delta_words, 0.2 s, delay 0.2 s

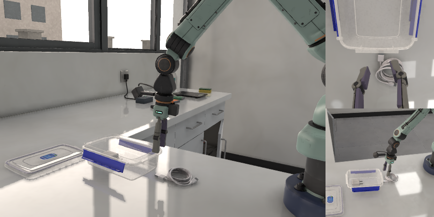R -1 231 659, -7 100 4, 34 -2 94, 35. Camera 326, 1 21 98, 100 -3 0

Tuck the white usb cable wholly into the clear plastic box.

R right 45 down 8 near 29 tipnear 2 ccw 5 tipright 4 close 3
